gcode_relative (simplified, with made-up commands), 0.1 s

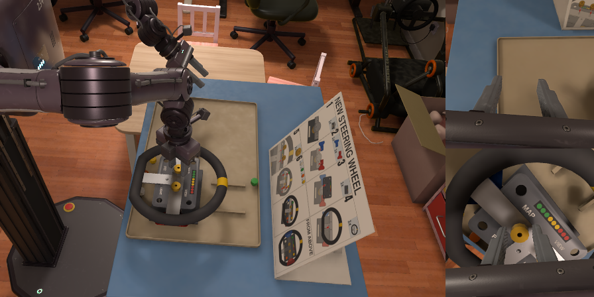R 441 -75 97, 0 0 -100, 80 -60 0, 34. L 479 263 133, 74 -11 -66, -14 -99 0, 48. Base. Camera 520 -713 919, 3 66 -75, 100 4 8

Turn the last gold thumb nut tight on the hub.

T1 G91 G1 X0.0 Y0.5 Z-0.3 A0.0 B0.0 C11.2 S33.6
